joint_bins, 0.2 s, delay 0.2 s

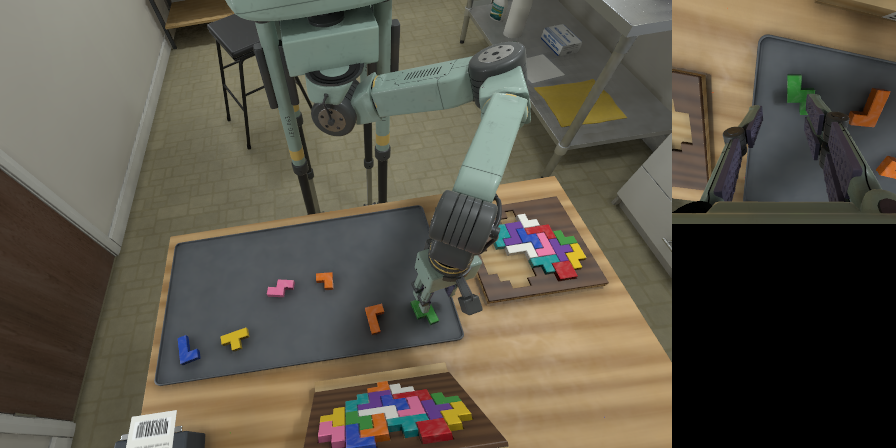R joints -65 111 83 99 68 93 -45, 708 106 67, 0 1 -100, 16 -99 -1, 46. Torso joints 589. Base. Camera 942 -56 704, -56 0 -83, 14 98 -10

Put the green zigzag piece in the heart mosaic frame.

129 127 130 128 129 127 128 98 128 128 128 128
